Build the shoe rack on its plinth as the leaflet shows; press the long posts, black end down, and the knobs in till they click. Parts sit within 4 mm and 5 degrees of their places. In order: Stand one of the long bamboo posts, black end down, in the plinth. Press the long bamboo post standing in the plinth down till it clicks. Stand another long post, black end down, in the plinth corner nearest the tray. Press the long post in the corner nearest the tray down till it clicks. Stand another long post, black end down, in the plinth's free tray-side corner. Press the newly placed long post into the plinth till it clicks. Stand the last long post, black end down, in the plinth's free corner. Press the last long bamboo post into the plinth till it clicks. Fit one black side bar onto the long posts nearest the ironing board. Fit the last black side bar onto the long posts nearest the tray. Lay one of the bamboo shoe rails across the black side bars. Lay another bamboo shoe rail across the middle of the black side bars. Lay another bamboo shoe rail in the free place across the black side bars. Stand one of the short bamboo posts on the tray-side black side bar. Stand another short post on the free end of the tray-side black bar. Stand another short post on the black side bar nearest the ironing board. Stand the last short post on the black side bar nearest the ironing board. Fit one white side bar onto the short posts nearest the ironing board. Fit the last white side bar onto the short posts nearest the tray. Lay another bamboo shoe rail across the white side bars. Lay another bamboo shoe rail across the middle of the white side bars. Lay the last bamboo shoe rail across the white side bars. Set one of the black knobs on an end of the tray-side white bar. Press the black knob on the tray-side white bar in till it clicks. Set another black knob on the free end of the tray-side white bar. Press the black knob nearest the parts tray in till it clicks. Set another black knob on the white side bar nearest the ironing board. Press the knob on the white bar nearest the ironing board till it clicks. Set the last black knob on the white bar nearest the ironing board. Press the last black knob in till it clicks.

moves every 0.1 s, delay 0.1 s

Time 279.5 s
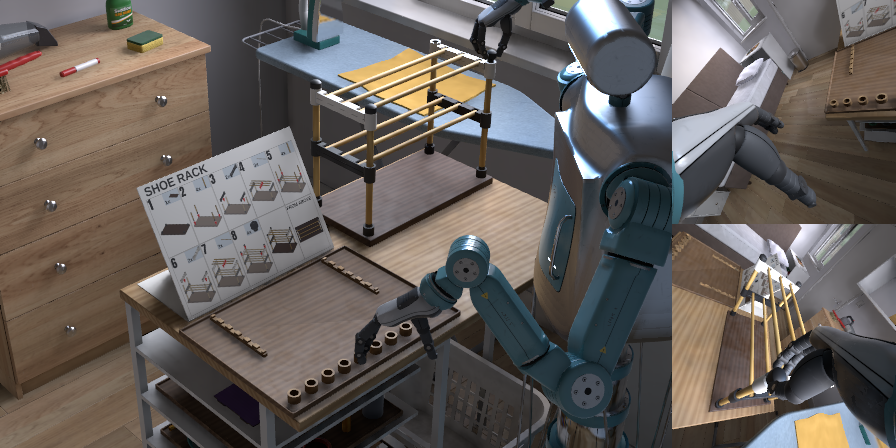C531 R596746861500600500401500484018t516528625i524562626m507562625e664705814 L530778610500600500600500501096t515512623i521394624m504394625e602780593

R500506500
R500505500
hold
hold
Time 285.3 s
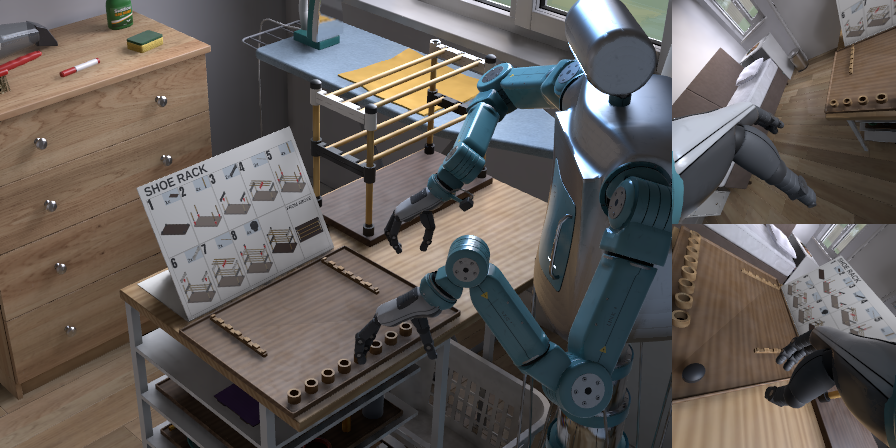C531 R545812742501600500400501502037t515521625i524573625m507573625e597748812 L530778610500600500600500501096t515512623i521394624m504394625e602780593

R519511455500505500500e480534463
R519512466500504500500
R514513479
R508513489500501500500
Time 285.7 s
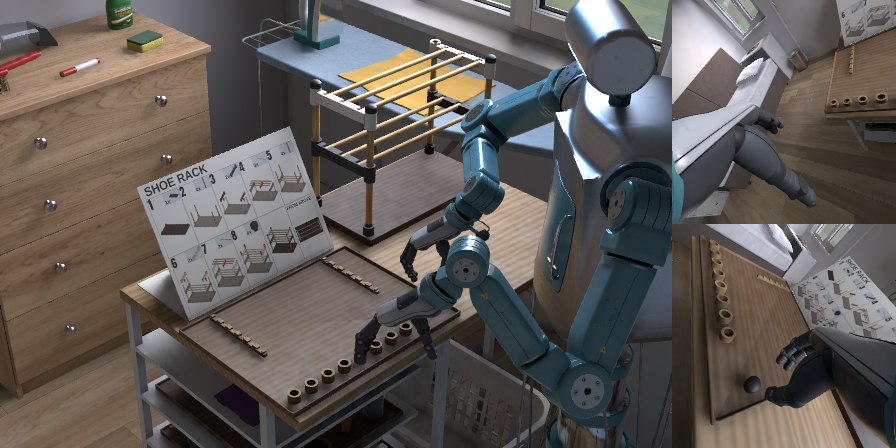C531 R553817724500600500400500509037t515521625i524573625m507573625e588763796 L530778610500600500600500501096t515512623i521394624m504394625e602780593

R504509495
R502504498
hold
R500501500
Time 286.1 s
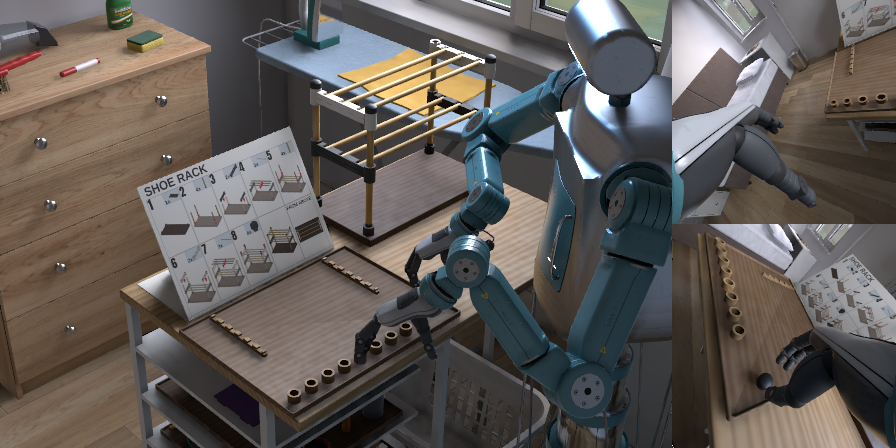C531 R554820722500600500400500509037t515521625i524573625m507573625e588767792 L530778610500600500600500501096t515512623i521394624m504394625e602780593

hold
hold
hold
R499503500
R499507500500501500500
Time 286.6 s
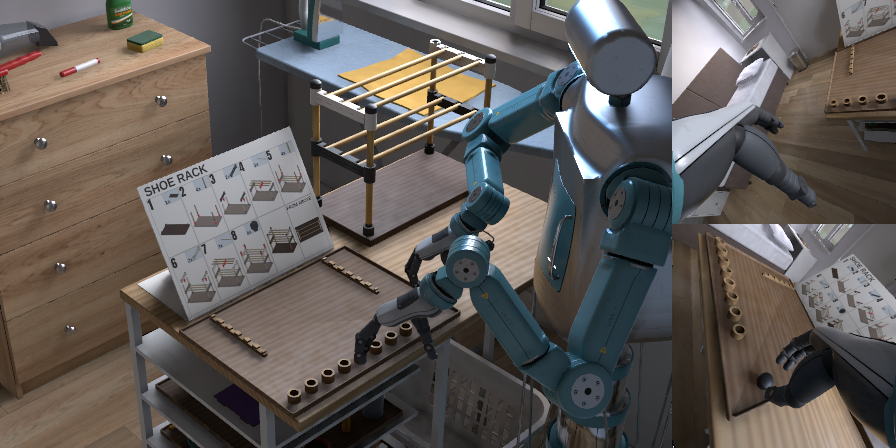C531 R554820722500600500400500509037t515521625i524573625m507573625e588767792 L530778610500600500600500501096t515512623i521394624m504394625e602780593

R499512499
R499515499t500504500i500497500m500497500
R500515500t500506500i500495500m500495500
R501512500t500506500m500495500
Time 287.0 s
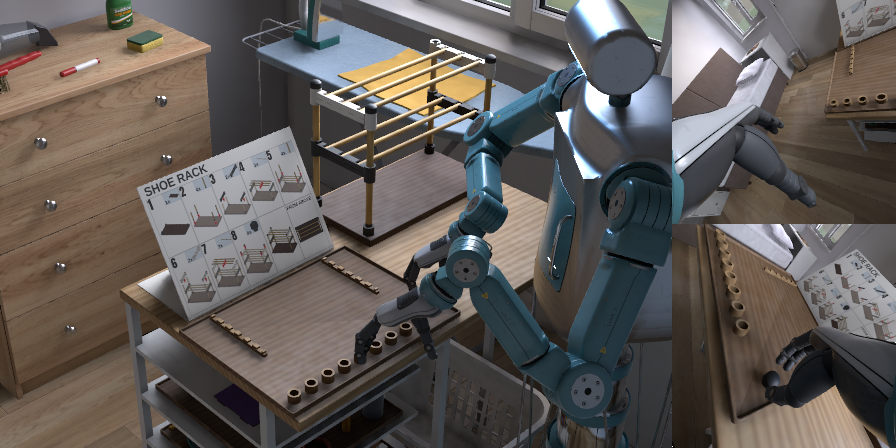C531 R554826721501600500401501510034t515522625i524572625m507572625e589769791 L530778610500600500600500501096t515512623i521394624m504394625e602780593

R500508500t500505500i500495500m500495500
R500505500t500504500i500495500m500495500
Rt500505500i500495500m500495500
Ri500495500m500495500
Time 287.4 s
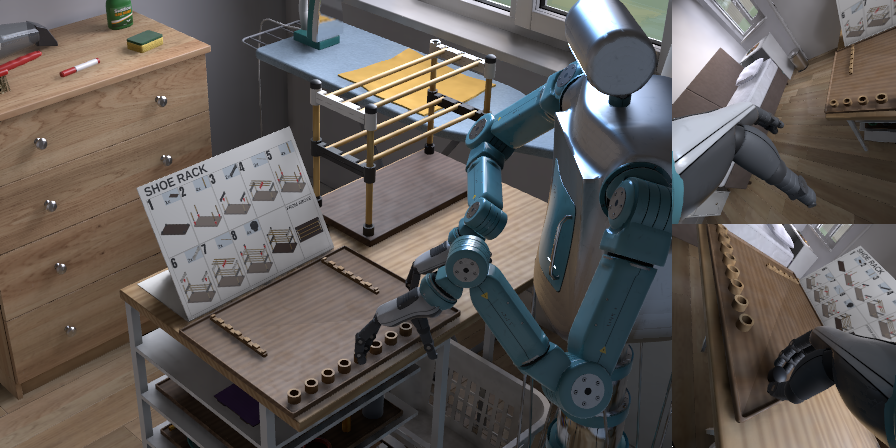C531 R554829721500600500401500510022t515528625i524566625m506565625e590770791 L530778610500600500600500501096t515512623i521394624m504394625e602780593

Rt500503499i499499499m500499499
Rt501508497i499497499m500497498
Rt501514495i499495498m500495497
Rt501514496i499493498m499494498
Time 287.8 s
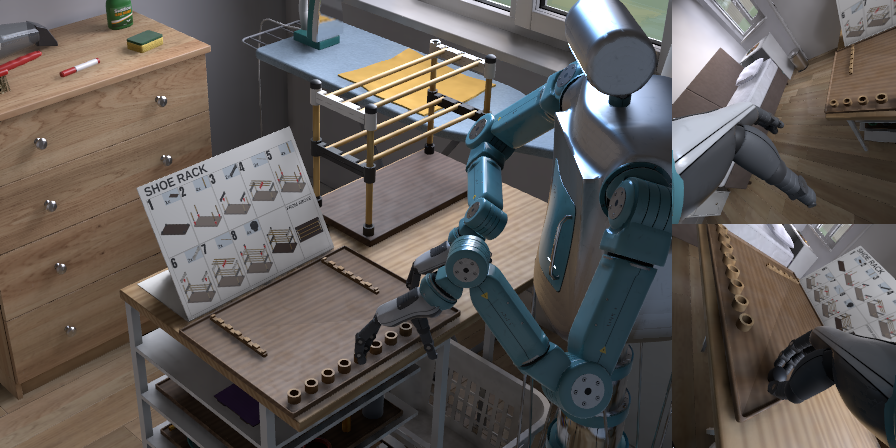C531 R554829721501600500401501510020t515530624i524565625m507564625e591770791 L530778610500600500600500501096t515512623i521394624m504394625e602780593

hold
hold
R499493501m500494498
R497484502e494492503
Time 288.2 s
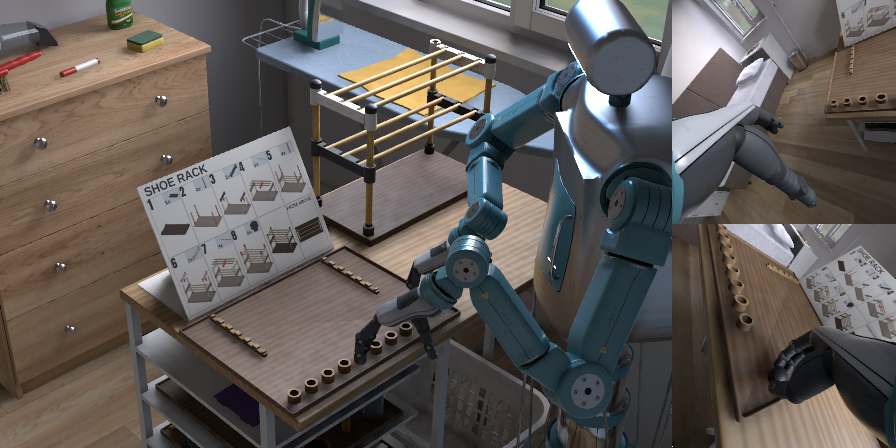C531 R554829722501600500401501510018t515531624i524565625m506564625e591770791 L530778610500600500600500501096t515512623i521394624m504394625e602780593

R492473507500501500500e491486506
R486465513500503500500e492483511
R479460520500504500500e492478515
R473457526501505500500e493473517
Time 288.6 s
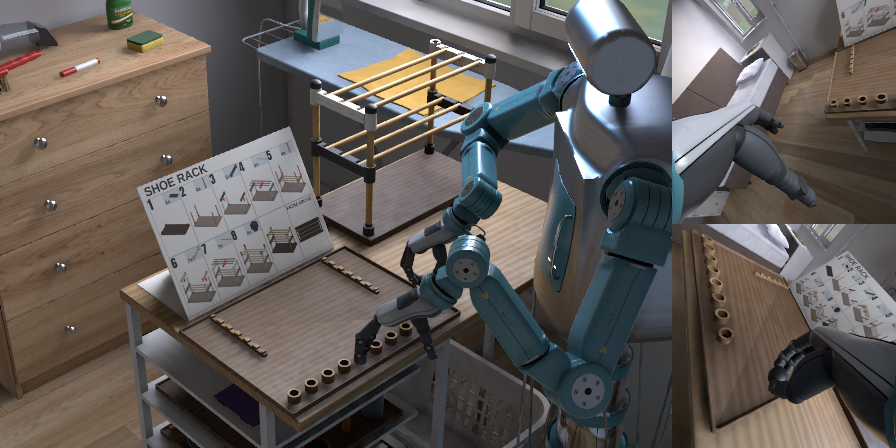C531 R549816726500600500401500513019t515531624i524565625m506564625e588765794 L530778610500600500600500501096t515512623i521394624m504394625e602780593

R470454530501505500500e495470518
R470453532500506500500e497469519
R474453533500506500500e500469519
R478451534500505500500e503469518
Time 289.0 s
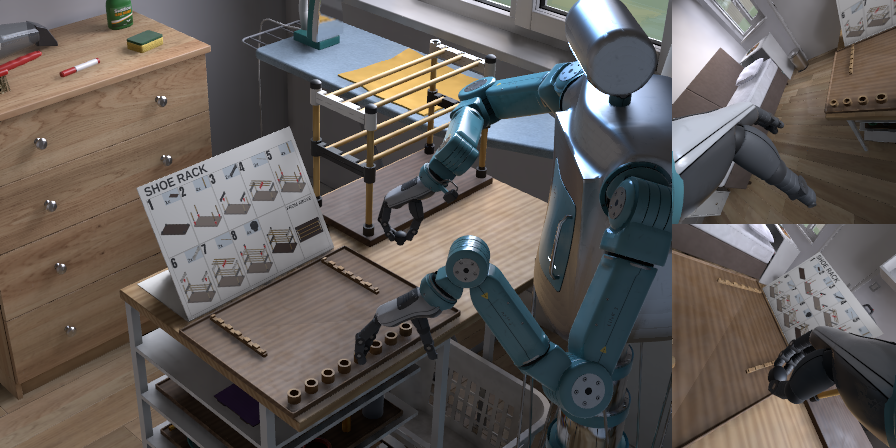C531 R537796739500600500402500521018t515531624i524565625m506564625e586752802 L530778610500600500600500501096t515512623i521394624m504394625e602780593

R483449535500505500500e506469518
R489449536500505500500e509468517
R495448536500505500500
R501448537500505500500
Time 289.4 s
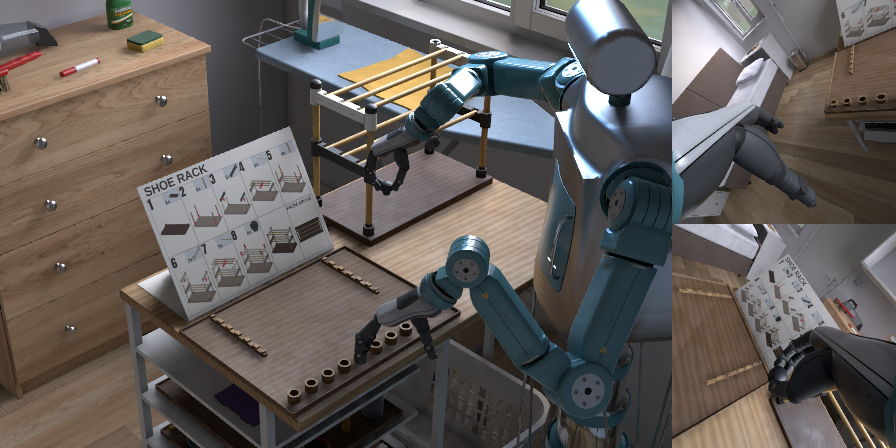C531 R530774754500600500404500529018t515531624i524565625m506564625e589738811 L530778610500600500600500501096t515512623i521394624m504394625e602780593

R507449537500505500500
R512452537500506500500
R516459538501506500500
R518467538501506499500
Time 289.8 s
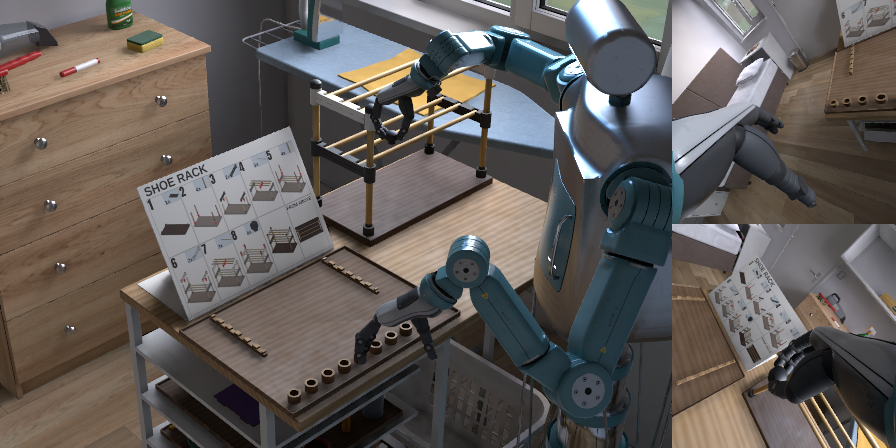C531 R534752771500600500407500536018t515531624i524565625m506564625e598726818 L530778610500600500600500501096t515512623i521394624m504394625e602780593

R518476543500508499500
R517482549500509500500
R516487555500510500500
R515491559500511500500
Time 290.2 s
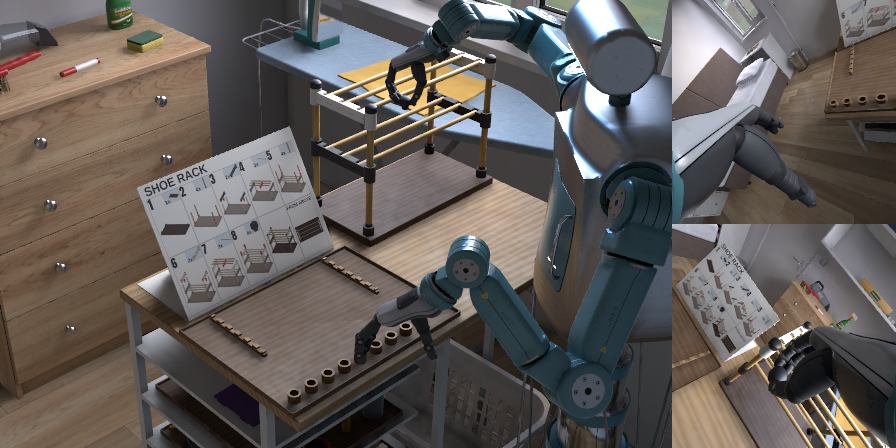C531 R542742790500600500412500547018t515531624i524565625m506564625e615718823 L530778610500600500600500501096t515512623i521394624m504394625e602780593

R514493561501512500500
R513494562501511500500e535488498
R513495562500511500500e528492497
R514495563500512500500e522495497
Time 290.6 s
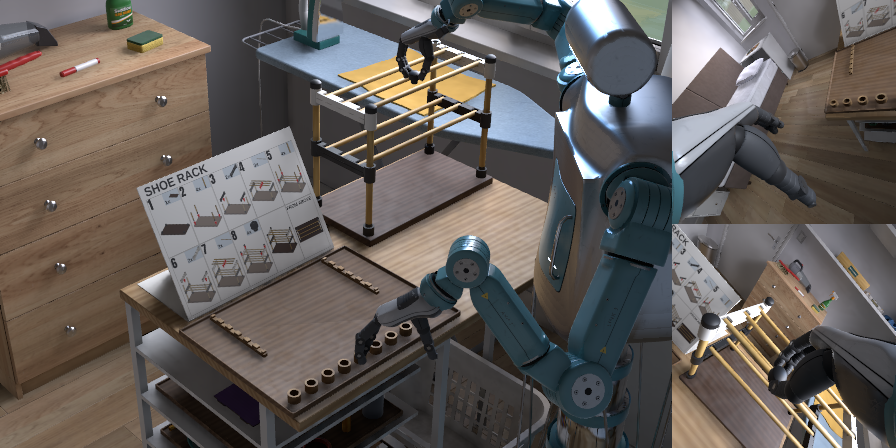C531 R548739817500600500421500561018t515531624i524565625m506564625e634712824 L530778610500600500600500501096t515512623i521394624m504394625e602780593

R514495563501512500500
R513495562501511500500
R513496562501511500500
R513496563501512500500
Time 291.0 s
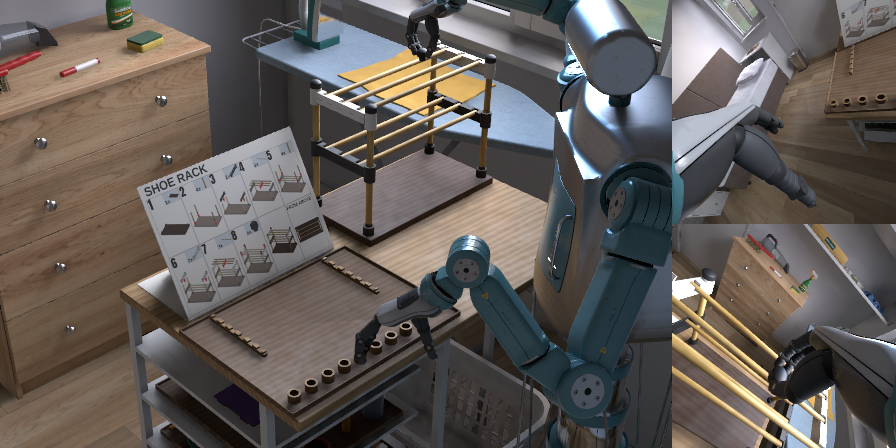C531 R555737845500600499433501574018t515531624i524565625m506564625e641710823 L530778610500600500600500501096t515512623i521394624m504394625e602780593

R513496563501512500500
R512496562501512500500
R512498560501511500500
R511500557501510500500
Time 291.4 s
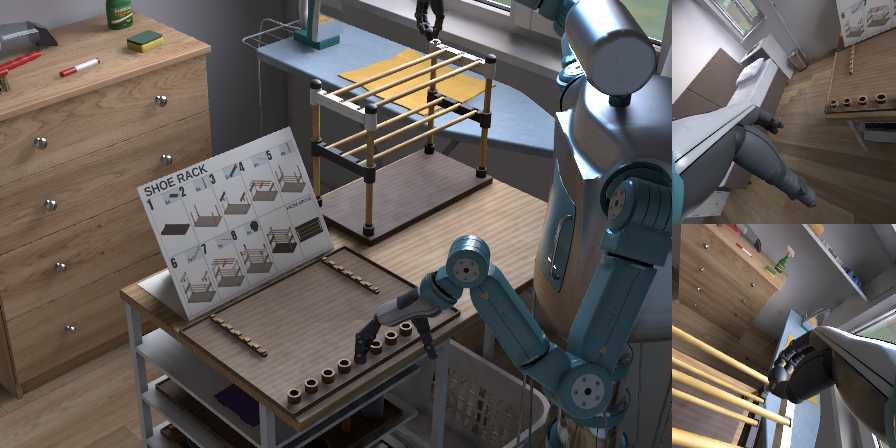C531 R561735872500600499447501585018t515531624i524565625m506564625e638710823 L530778610500600500600500501096t515512623i521394624m504394625e602780593

R509505548501509500500
R506511537501507500500
R504513525501505500500
R501512514501503500500
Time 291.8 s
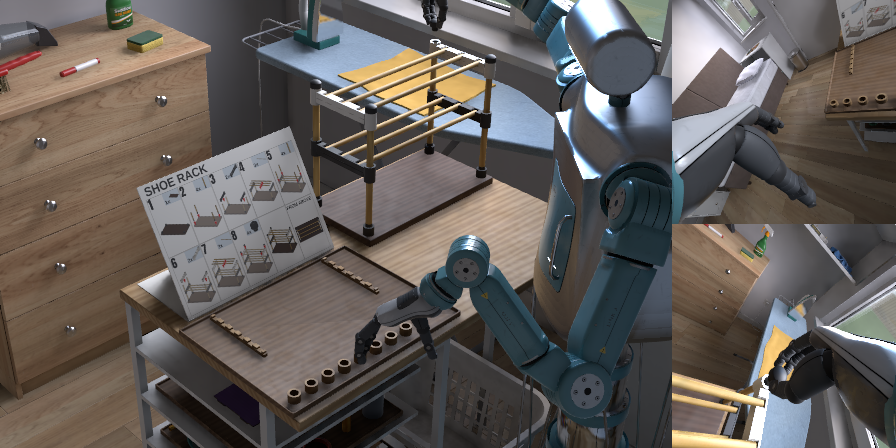C531 R565738891500600499457501590018t515531624i524565625m506564625e628713824 L530778610500600500600500501096t515512623i521394624m504394625e602780593

R499509506
hold
R500502500
hold
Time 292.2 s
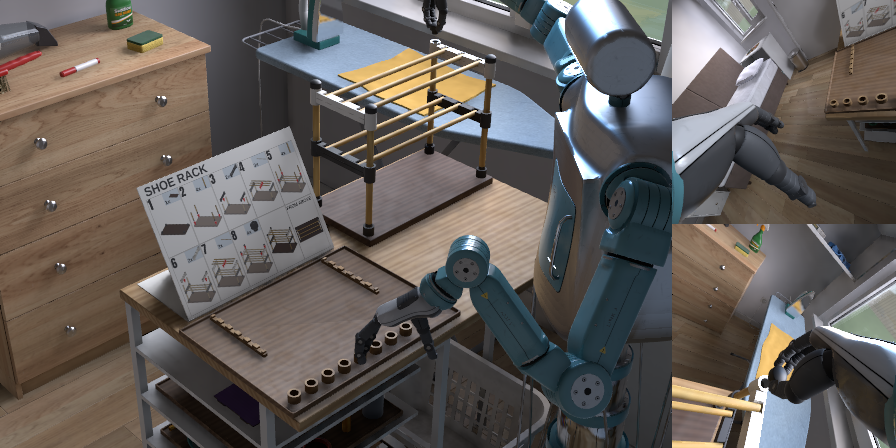C531 R565741894500600500459500591018t515531624i524565625m506564625e626714824 L530778610500600500600500501096t515512623i521394624m504394625e602780593

Rt500512497i499492498
hold
hold
R500501500
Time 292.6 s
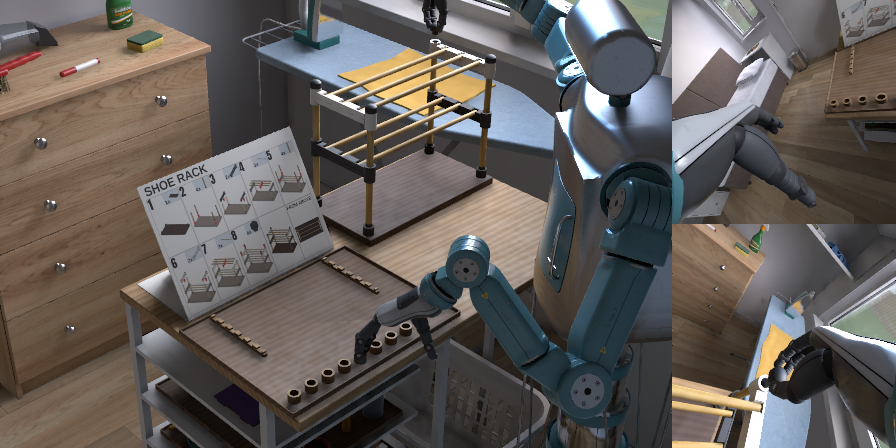C531 R565741894500600500459500591018t514530624i524564625m506564625e627714824 L530778610500600500600500501096t515512623i521394624m504394625e602780593

R500503499
R500505499
R501506500
R501506500
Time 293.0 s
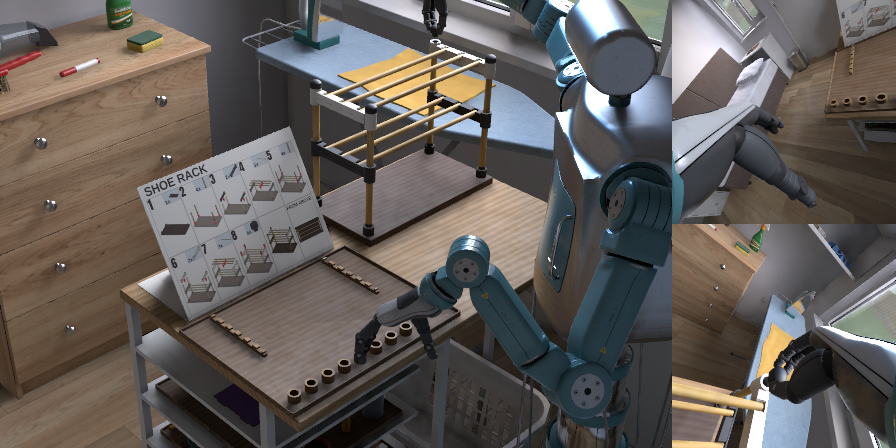C531 R565743893500600500459500591018t514530624i524564625m506564625e627714824 L530778610500600500600500501096t515512623i521394624m504394625e602780593

R501505499
R500505499
R500506500
R500506500
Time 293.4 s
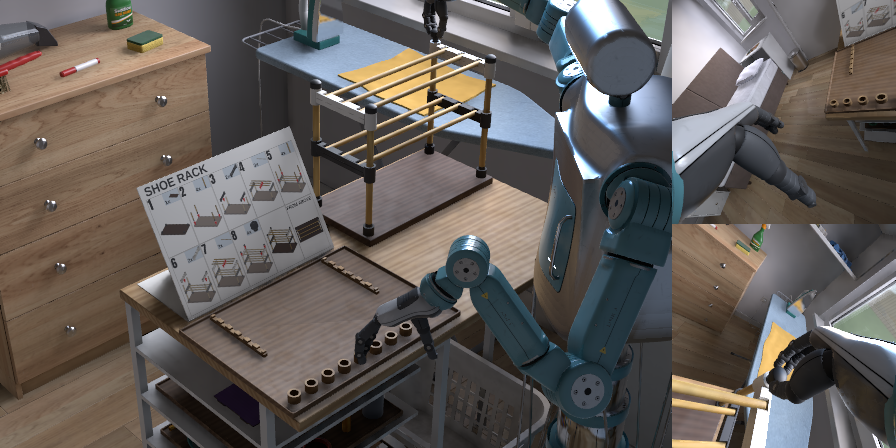C531 R566745893500600500459500591018t514530624i524564625m506564625e629713824 L530778610500600500600500501096t515512623i521394624m504394625e602780593

R500505500
R500505500t502513496
R500504500
hold
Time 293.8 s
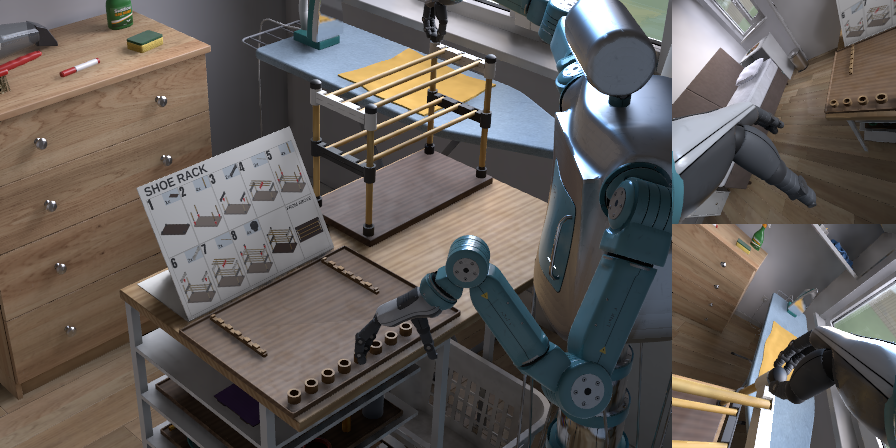C531 R566748893500600500459500591018t514530624i524564625m506564625e630713824 L530778610500600500600500501096t515512623i521394624m504394625e602780593

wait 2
R500501500t503520493i498489496m500490496
R500504500t504523492i497488496m500489495
R500506500t504524492i497487496m500488495
R500506500t504524491
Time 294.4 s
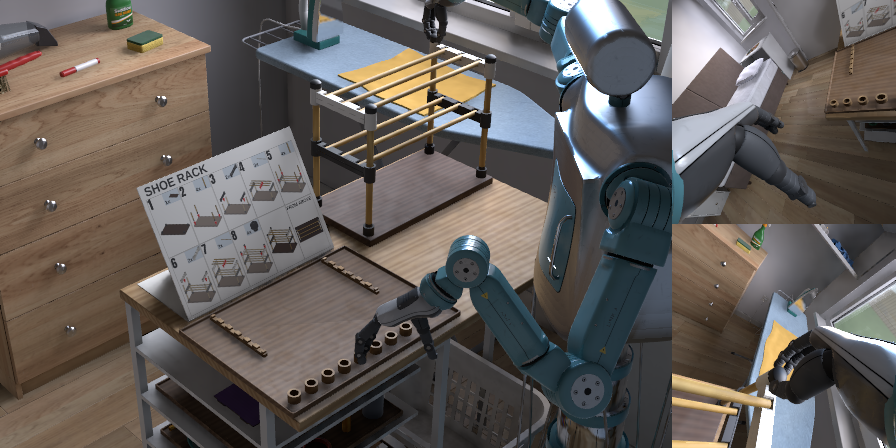C531 R566749893500600500459500591018t515531624i524564625m506563625e630713824 L530778610500600500600500501096t515512623i521394624m504394625e602780593

R500508500
R500510501
R499512501
R499512500
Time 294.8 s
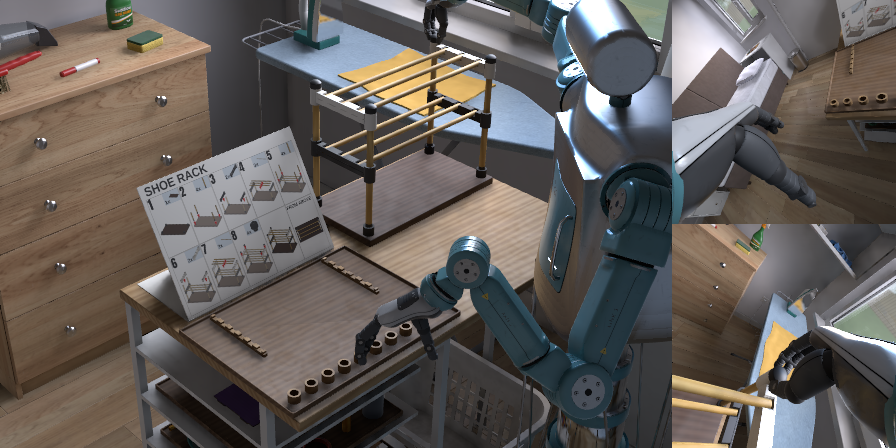C531 R566749893499600501459499591017t515531624i523564625m507563624e631713824 L530778610500600500600500501096t515512623i521394624m504394625e602780593

R499512500t503525491i498488496m499489496
hold
hold
R499514501t503529489i498486496m499488496
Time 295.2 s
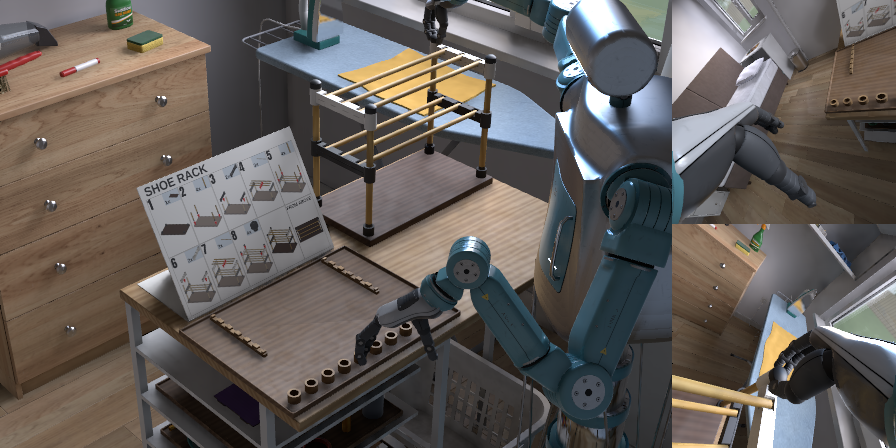C531 R566749893499600501459498591017t515530624i523564625m507563624e631712824 L530778610500600500600500501096t515512623i521394624m504394625e602780593

R499516501t503530488i498486495m499487495
hold
hold
hold
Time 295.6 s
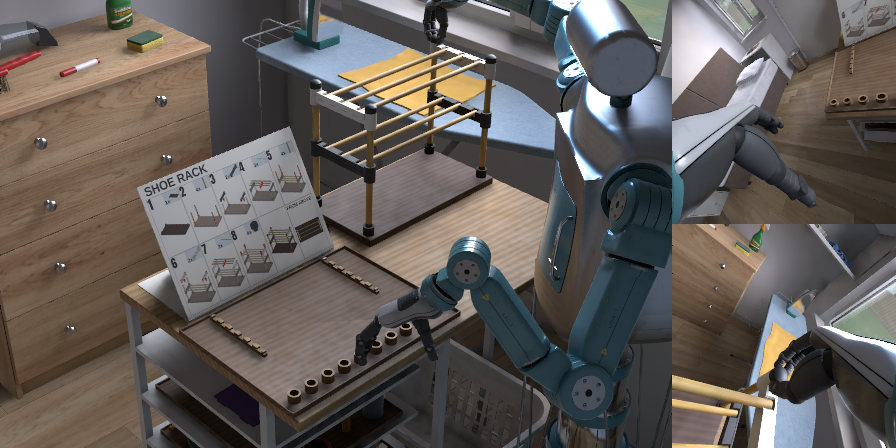C531 R566749893498600501459498591017t514531624i523563625m506562623e631712824 L530778609500600500600500501096t515512623i521394624m504394625e602780593

R499509501t503523492i499489497m500490497
R499504501t501508498i500496499m500497499
R499501501t500499500i500501500m500501500
R500498500t500499500i499501500
